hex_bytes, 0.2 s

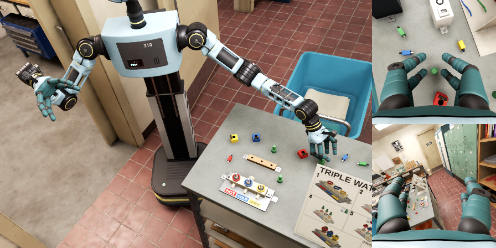R -528 671 753, 73 7 -68, -65 35 -67, 112, tips 19 -66 131, 19 66 131, -19 66 131, -19 -66 131. L 421 1123 747, 38 82 -44, -75 0 -66, 28, tips 19 22 131, 19 -22 131, -19 -22 131, -19 22 131. Base. Camera 2080, -11 75 66, 99 15 0

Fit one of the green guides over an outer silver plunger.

8008008008008008000008008008008008008008008008008008008007B581187A800800800BF4800800800800800800800800800800800800800800800
